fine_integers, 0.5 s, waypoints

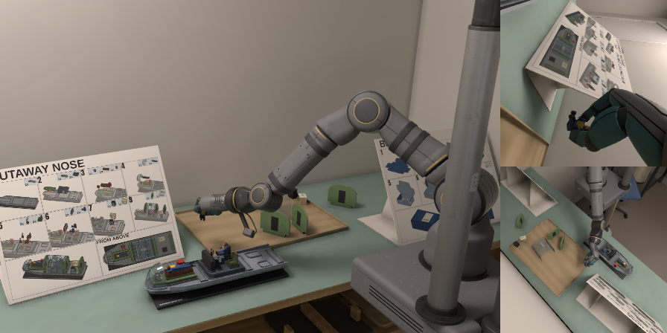R 552 385 103, 79 -5 -61, 28 91 29, 3, tips 13 28 104, 13 50 105, 5 38 54. Base. Camera -670 864 710, 84 -42 -34, -44 -90 2
55237,38491,10333,4880,21736,1690,348,1274,2763,10384,1316,4971,10516,546,3772,5409,0,0,0

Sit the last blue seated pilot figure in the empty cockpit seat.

43802,39102,13112,12644,20543,-1434,0,1346,3694,10089,1471,4047,10167,543,3770,5381,1,11,1
